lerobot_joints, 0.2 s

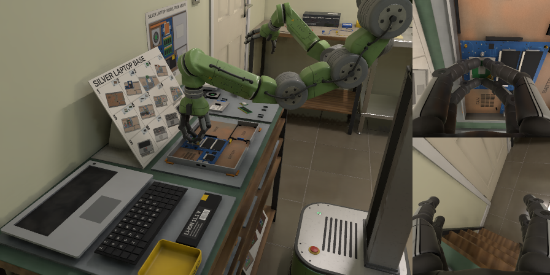R joints 23 -11 62 76 133 101 -74, 562 -476 959, 50 -50 -71, -86 -36 -35, 126, tips 18 -74 147, 18 74 147, -18 74 147, -18 -74 147. L joints 17 27 25 59 122 146 104, 588 351 835, 0 0 -100, -100 1 0, 2, tips 18 9 146, 18 -9 146, -18 -8 146, -18 9 146. Torso joints 643. Base. Camera 183 1308 1392, 31 -82 -47, -94 -35 -1
{"right_j1.pos": 23.0, "right_j2.pos": -11.2, "right_j3.pos": 61.7, "right_j4.pos": 76.0, "right_j5.pos": 133.1, "right_j6.pos": 101.0, "right_j7.pos": -73.5, "right_grip.pos": 100, "right_thumb_x.pos": 18.4, "right_thumb_y.pos": -73.9, "right_thumb_z.pos": 146.7, "right_index_x.pos": 18.4, "right_index_y.pos": 73.7, "right_index_z.pos": 146.7, "right_middle_x.pos": -18.4, "right_middle_y.pos": 73.7, "right_middle_z.pos": 146.7, "right_ring_x.pos": -18.4, "right_ring_y.pos": -73.7, "right_ring_z.pos": 146.7, "left_j1.pos": 17.0, "left_j2.pos": 27.2, "left_j3.pos": 25.5, "left_j4.pos": 59.4, "left_j5.pos": 121.7, "left_j6.pos": 146.1, "left_j7.pos": 104.0, "left_grip.pos": 2, "left_thumb_x.pos": 18.4, "left_thumb_y.pos": 9.2, "left_thumb_z.pos": 145.9, "left_index_x.pos": 18.4, "left_index_y.pos": -8.8, "left_index_z.pos": 145.9, "left_middle_x.pos": -18.4, "left_middle_y.pos": -8.2, "left_middle_z.pos": 145.8, "left_ring_x.pos": -18.4, "left_ring_y.pos": 8.7, "left_ring_z.pos": 145.8, "t1.pos": 642.7, "forward.pos": 0.0, "left.pos": 0.0, "turn_left.pos": 0.0}

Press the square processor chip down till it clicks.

{"right_j1.pos": 23.0, "right_j2.pos": -11.1, "right_j3.pos": 61.7, "right_j4.pos": 76.0, "right_j5.pos": 133.0, "right_j6.pos": 101.0, "right_j7.pos": -73.5, "right_grip.pos": 100, "right_thumb_x.pos": 18.4, "right_thumb_y.pos": -73.8, "right_thumb_z.pos": 146.7, "right_index_x.pos": 18.4, "right_index_y.pos": 73.6, "right_index_z.pos": 146.7, "right_middle_x.pos": -18.4, "right_middle_y.pos": 73.6, "right_middle_z.pos": 146.7, "right_ring_x.pos": -18.4, "right_ring_y.pos": -73.6, "right_ring_z.pos": 146.7, "left_j1.pos": 16.9, "left_j2.pos": 26.9, "left_j3.pos": 26.3, "left_j4.pos": 59.1, "left_j5.pos": 120.8, "left_j6.pos": 147.1, "left_j7.pos": 103.3, "left_grip.pos": 5, "left_thumb_x.pos": 18.4, "left_thumb_y.pos": 10.0, "left_thumb_z.pos": 146.5, "left_index_x.pos": 18.4, "left_index_y.pos": -10.1, "left_index_z.pos": 146.2, "left_middle_x.pos": -18.4, "left_middle_y.pos": -12.1, "left_middle_z.pos": 146.8, "left_ring_x.pos": -18.4, "left_ring_y.pos": 10.1, "left_ring_z.pos": 146.3, "t1.pos": 642.4, "forward.pos": 0.0, "left.pos": 0.1, "turn_left.pos": 0.0}
